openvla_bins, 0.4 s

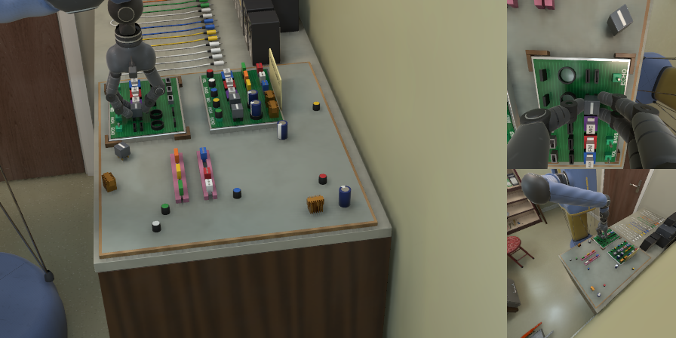R -277 -148 1999, 0 78 63, -99 7 -9, 19, tips 0 -21 175, 15 20 177, -15 21 177. Base. Camera 1112, -3 -81 -59

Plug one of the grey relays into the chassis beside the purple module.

128 126 126 128 128 128 38 128 98 143 128 154 138 128 153 138 128 128 128
